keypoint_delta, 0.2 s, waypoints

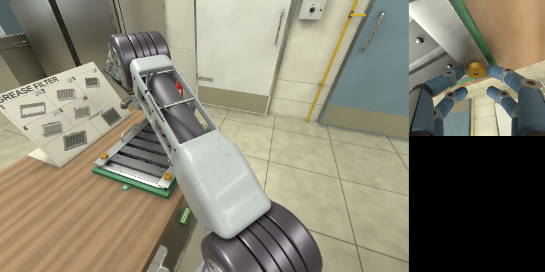R -255 473 788, 32 90 28, -65 0 76, 36, tips 18 -26 147, 18 26 146, -18 23 146, -18 -23 146. Base. Camera 535, 0 62 79, 100 0 0

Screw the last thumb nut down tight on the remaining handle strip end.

R505497504487506495491507487t500500500i500500500m500501501r500499501 B500500500
